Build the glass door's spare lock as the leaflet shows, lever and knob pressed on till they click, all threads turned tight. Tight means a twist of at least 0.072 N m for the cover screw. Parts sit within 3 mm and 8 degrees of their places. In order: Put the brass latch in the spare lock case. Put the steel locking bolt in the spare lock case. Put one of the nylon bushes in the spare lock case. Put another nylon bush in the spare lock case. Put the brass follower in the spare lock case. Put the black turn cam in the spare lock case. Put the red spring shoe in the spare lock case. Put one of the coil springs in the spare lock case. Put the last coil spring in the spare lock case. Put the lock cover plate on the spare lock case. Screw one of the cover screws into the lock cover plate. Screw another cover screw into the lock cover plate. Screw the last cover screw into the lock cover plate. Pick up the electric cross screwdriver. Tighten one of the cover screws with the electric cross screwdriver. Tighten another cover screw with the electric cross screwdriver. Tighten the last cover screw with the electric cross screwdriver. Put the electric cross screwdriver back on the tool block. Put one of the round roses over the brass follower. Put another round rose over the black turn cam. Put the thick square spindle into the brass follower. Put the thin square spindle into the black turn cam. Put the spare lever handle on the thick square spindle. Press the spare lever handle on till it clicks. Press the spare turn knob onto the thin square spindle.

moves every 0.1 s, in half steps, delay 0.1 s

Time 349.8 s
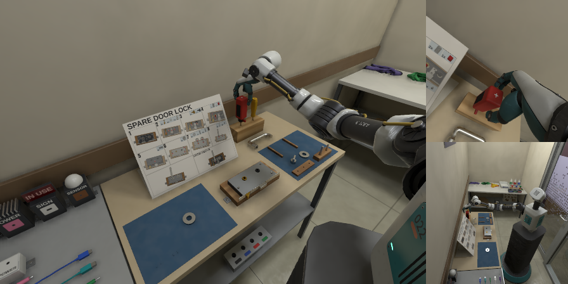C538 R536608469496600501441498581062t515508624i523585625m507585625r490540566l479539559e592589386

R500462497
R500474497
R500484497
hold
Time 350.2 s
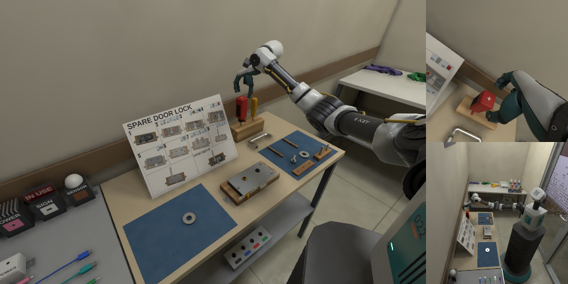C538 R536601469496600501442497581062t515508624i523585625m507585625r490540566l479539559e590587386

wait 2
Ri500501500m500499500
Rt500495501i498506501m499489498
Rt500488501i495513501m498467479
Rt500483499i493517499m499462461
